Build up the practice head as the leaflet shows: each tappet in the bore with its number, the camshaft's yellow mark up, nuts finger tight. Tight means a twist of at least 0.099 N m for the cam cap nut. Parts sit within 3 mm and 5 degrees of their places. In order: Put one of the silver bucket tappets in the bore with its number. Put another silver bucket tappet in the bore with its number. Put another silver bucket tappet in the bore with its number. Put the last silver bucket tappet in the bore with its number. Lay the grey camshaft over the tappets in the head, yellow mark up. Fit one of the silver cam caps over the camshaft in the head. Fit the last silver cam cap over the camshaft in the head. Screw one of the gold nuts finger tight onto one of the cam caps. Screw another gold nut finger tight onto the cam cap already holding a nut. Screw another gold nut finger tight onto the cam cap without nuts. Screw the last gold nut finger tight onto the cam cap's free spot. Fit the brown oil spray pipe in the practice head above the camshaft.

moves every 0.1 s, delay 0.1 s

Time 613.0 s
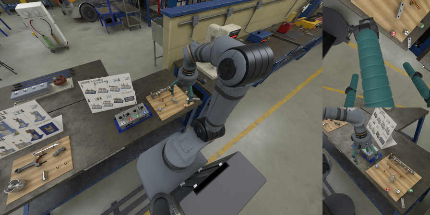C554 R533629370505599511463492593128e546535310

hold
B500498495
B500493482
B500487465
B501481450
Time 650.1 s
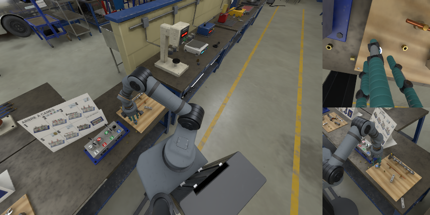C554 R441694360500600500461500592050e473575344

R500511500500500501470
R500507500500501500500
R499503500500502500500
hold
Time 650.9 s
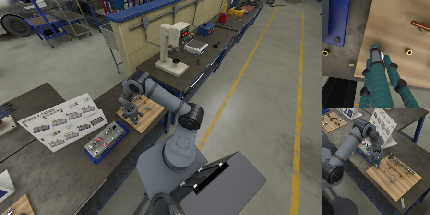C554 R441700360499600500463500593030e472579345

hold
R500488500
R497477499
R486470493
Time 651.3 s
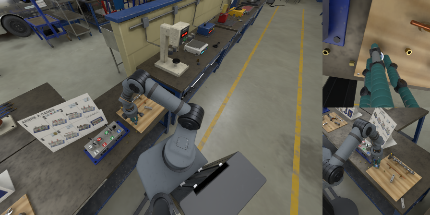C554 R441699360499600500463499593029e473578344

R473469486
R463472481
R459476479
R458477479e478498486
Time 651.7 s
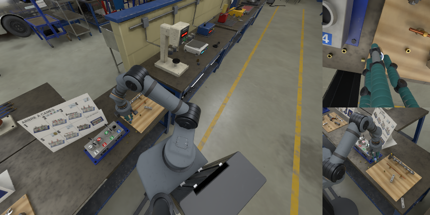C554 R431686355499600500463499593029e470570340

R458477479500500500500e479501486
R460478479
R464482481
R473493486
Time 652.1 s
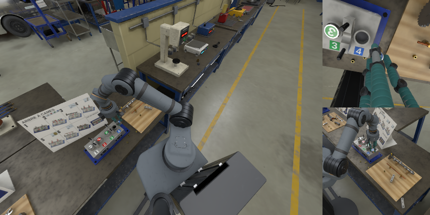C554 R413676346500600500463500593029e460570334

R483505492
R493509497
R498507500
hold
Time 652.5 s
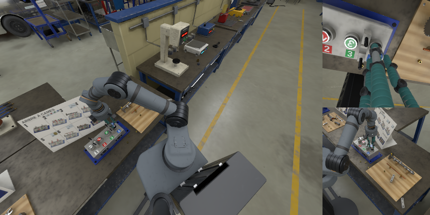C554 R404676342500600500463500593029e454572331

hold
hold
R501504500
R502508500
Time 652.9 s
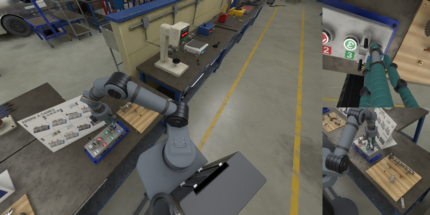C554 R404677342499600500463500593029e454572331

R501510500
R500509500501500501500
R500509500
R501510500500500500500
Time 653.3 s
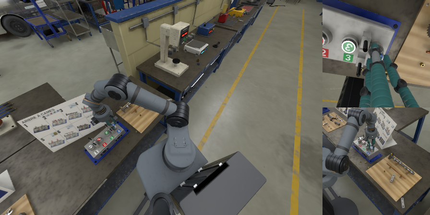C554 R405680342499600501463499593029e453574331

R500509500
R500506500
hold
R500500500
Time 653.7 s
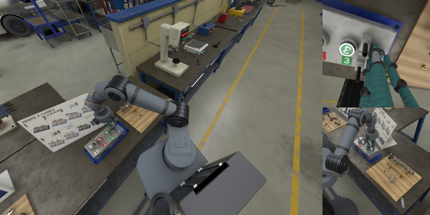C554 R405684342499600501463499593029e452577331

hold
hold
R500500500500499500510
R500499500500498500508
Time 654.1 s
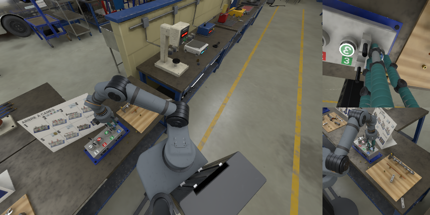C554 R405684342499600501463499593029e452577332

hold
hold
hold
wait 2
R501489502
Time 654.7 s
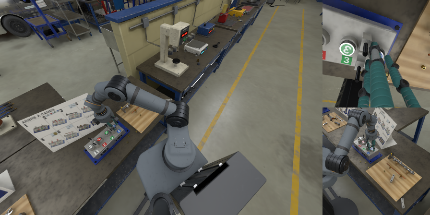C554 R405684342499600501461499592037e452576332

R502479505500501500513
R504480510500509500500
R506490515500518500500
R508497523500525500500
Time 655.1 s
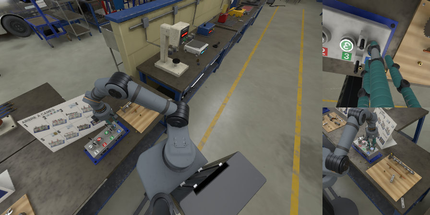C554 R405678344499600501463499593040e455573333

R510500530500530500500
R512500533499533500500
R512500533499533500500
R512501534500533500500e511506518
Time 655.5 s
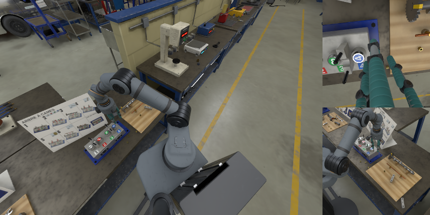C554 R410677356499600500509500600050e458573339

R512501533501533500500
R512501533500533500500
R512500533500534500500
R512501533500534500500
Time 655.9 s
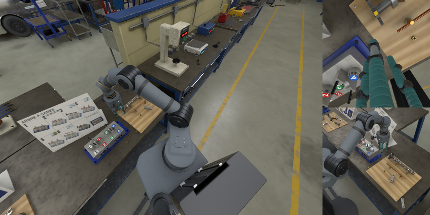C554 R415676369499600500551500586050e462575347

R511501533500533500500
R512501534500533500500
R512501533501533500500
R512501534501534500500
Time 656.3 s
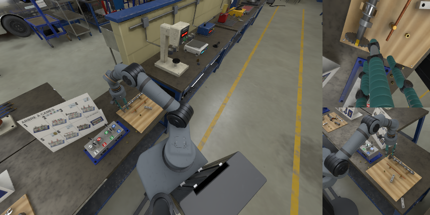C554 R420677385499600500590501544050e464577355

R511500534500533500500
R511501533500533500500e506513518
R512501534501533500500e506515518
R512501533501532500500
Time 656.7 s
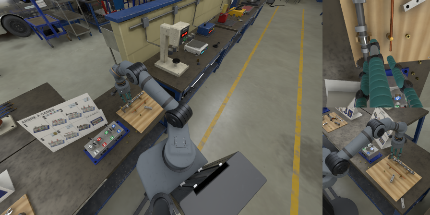C554 R426677400499600500600501495050e467582364

R511501530500530500500
R508503524500524500500
R505507517501517500500
R503507509501509500500
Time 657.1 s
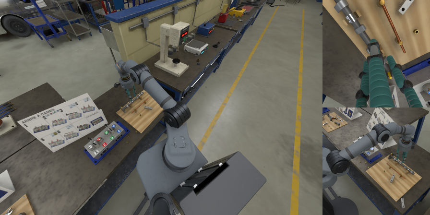C554 R431678412499600499588500452050e468587370

R501506503
hold
hold
hold
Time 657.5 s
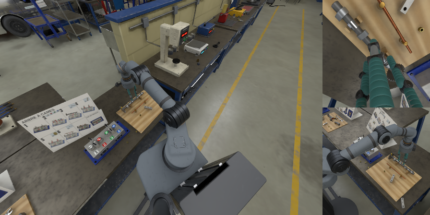C554 R431681415499600500584500445050e468590372

hold
R500511500500500499500
R500521500
R500522501500500499500
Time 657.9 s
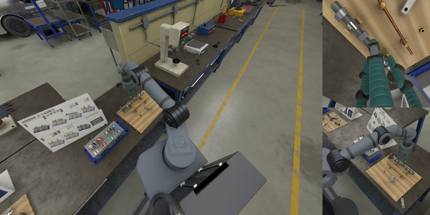C554 R431684415500600500584500445050e467591372

R500518501
R500516500
R500515500
R500515500
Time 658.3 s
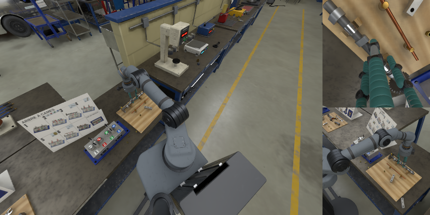C554 R431692415501600500584499445050e466597373

R500513500501500500472
R499508501
R499503501
hold
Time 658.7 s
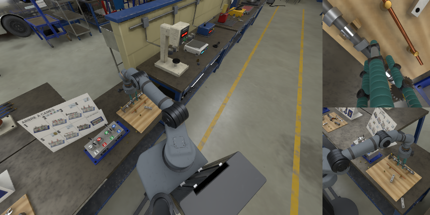C554 R431696415501600501584499445041e465600373

hold
hold
hold
hold
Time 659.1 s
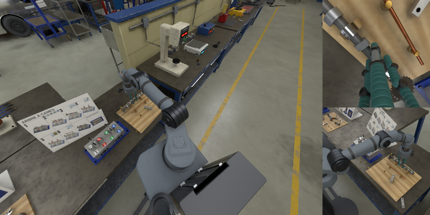C554 R431696415501600501584500445033e465600373

R499488500
R499475500
R498458501500500501500
R500444499
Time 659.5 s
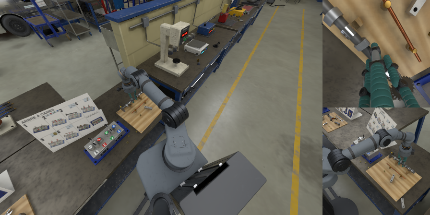C555 R431693414502600501584499446033e466597372

R498440496
R496443490e504470491
R491449481e502472486
R487455471e500470481
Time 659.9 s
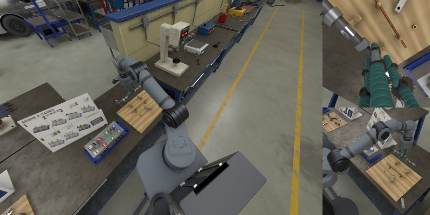C555 R430668412502600501584499445033e467584369

R483465461e499472476
R481476455e498477474
R480486451499500502500e496481475
R479492450
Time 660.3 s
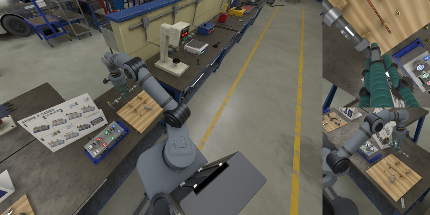C554 R424657398502600502584500445033e467573359

R480495450
R480495451
R479496450
R480496451
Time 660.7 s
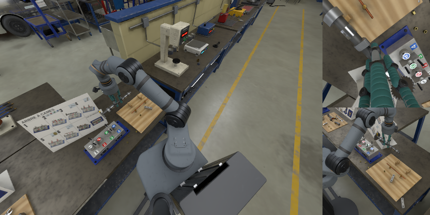C554 R414656374500600501583500445033e464567348

R480496451
R480496451
R479496451
R479496451499499502500
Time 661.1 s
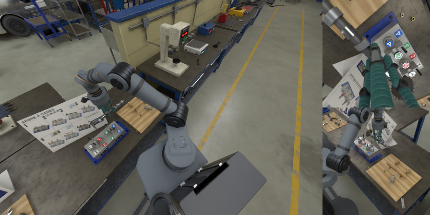C554 R404656353500600501583500445033e459566337

R480496452
R481496452
R480499451
R481504454500500502500e486511477
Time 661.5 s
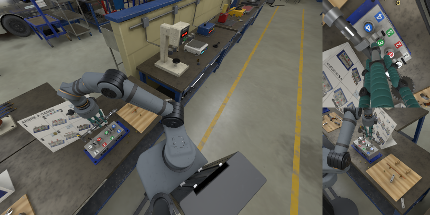C554 R395656332500600501584501445033e452566326

R485518465e487516482
R492529479
R498530491
R499521498
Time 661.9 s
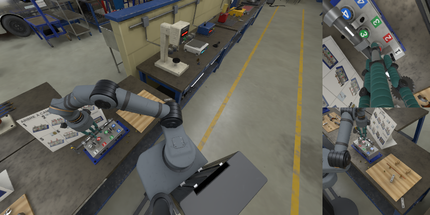C554 R389665319499600502583502445033e446571318

R502511501
R501504501
hold
hold
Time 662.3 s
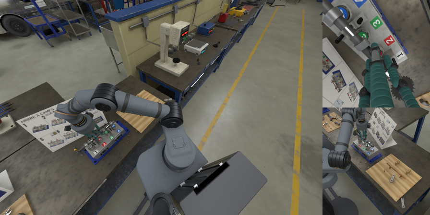C554 R389672319499600501583502445033e444575317

hold
R501496500
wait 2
R501501500499499500500
R501505500498499499500
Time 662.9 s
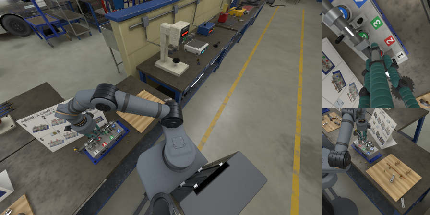C554 R389672319499600501583502445033e444575317

R501506501
R500504501
R501504500
R501504499
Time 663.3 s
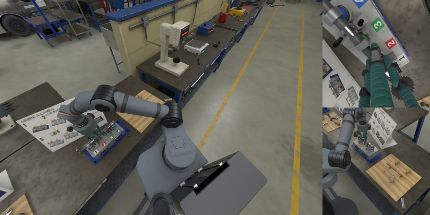C554 R389676319500600500584500446033e443577318

R500502499
R501501500
hold
hold
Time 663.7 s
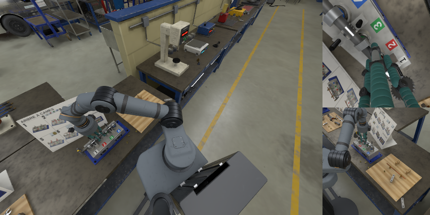C554 R389679319500600500584500446033e442579318

hold
hold
R501500500500499500510
R501500500500498500509
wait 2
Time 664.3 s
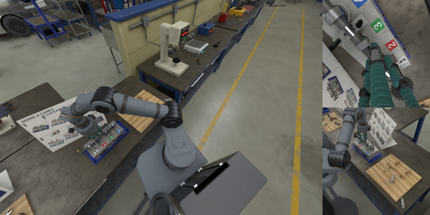C554 R389679319500600500584500446035e441579318

R501501499
hold
hold
hold
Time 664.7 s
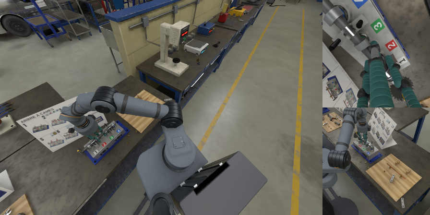C554 R389679319500600500585500447042e442579318

R500488500
R501476501
R504465505
R509461510500498499504
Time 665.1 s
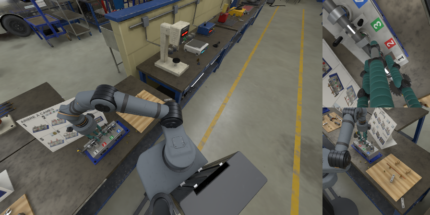C554 R389674319500600500585500447042e443576318

R514471516500492499500
R519486521500484500500
R526497527499478500500
R531502533499476499500
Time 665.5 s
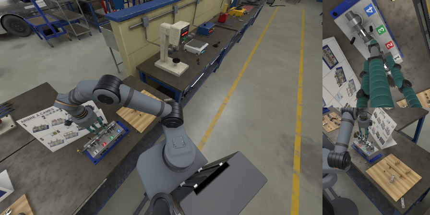C554 R394662324500600500589500454046e450567322

R534506537500475499500
R535507539500475500500
R536506538500475500500
R536506538500475500500
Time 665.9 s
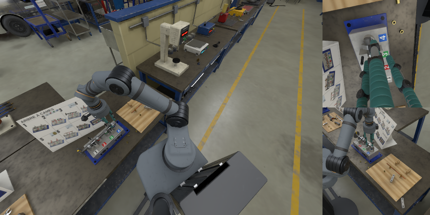C554 R408664339500600500599500490046e461563330

R535506538500475500500e524500520
R536507539500474499500
R537507539500474499500
R535506539500475500500
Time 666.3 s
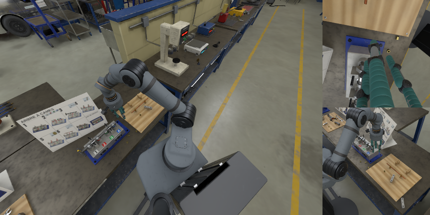C554 R423666355500600500596500527046e472562339

R535506538500475500500
R536506538500475500500
R536507538500475500500
R535507539501475500500
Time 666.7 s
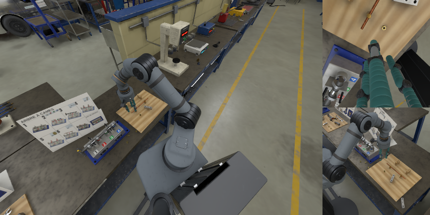C554 R441669374500600500576500565046e481562348

R536507539501475500500
R535506538500474500500
R530507532500474500500
R524510527501475500500
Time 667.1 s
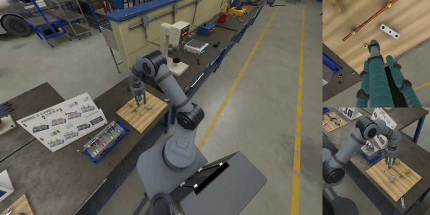C554 R456672391499600500546500589046e490564357

R519519521501484499500e509516513
R515529516
R509530509
R503525504
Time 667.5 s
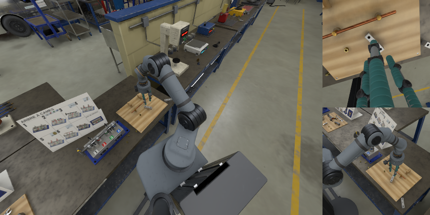C554 R465679400500600500524500597046e494571364

R499516500
R499508499
hold
hold
